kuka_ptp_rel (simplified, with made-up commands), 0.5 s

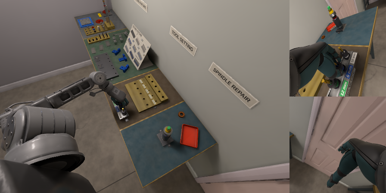R joints -1 70 49 135 85 -107 31, 344 -400 484, 0 0 -100, 100 0 0, 96, tips 15 -12 123, 21 106 124, 4 106 125, -13 107 122. L joints -50 36 43 109 88 -69 -72, 245 509 67, -1 0 -100, -72 69 1, 26, tips 16 -27 124, 24 -67 125, 6 -68 125, -10 -43 56. Torso joints 689. Base. Head 63 56. Camera 192 64 782, 25 50 -83, 89 -45 0

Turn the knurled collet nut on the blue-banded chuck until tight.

R: PTP_REL {A1 0.03, A2 0.08, A3 -0.04, A4 -0.03, A5 0.04, A6 0.06, A7 0.05}
L: PTP_REL {A1 4.25, A2 -22.77, A3 -1.04, A4 16.44, A5 -46.31, A6 9.64, A7 60.33}
L: GRIP(28.7)
L: SET_thumb({thumb_x -0.7, thumb_y 1.4, thumb_z 0.0})
L: SET_index({index_x -1.0, index_y -1.8, index_z 0.0})
L: SET_middle({middle_x 1.0, middle_y -0.3, middle_z 0.1})
L: SET_ring({ring_x 0.0, ring_y 2.1, ring_z 9.5})
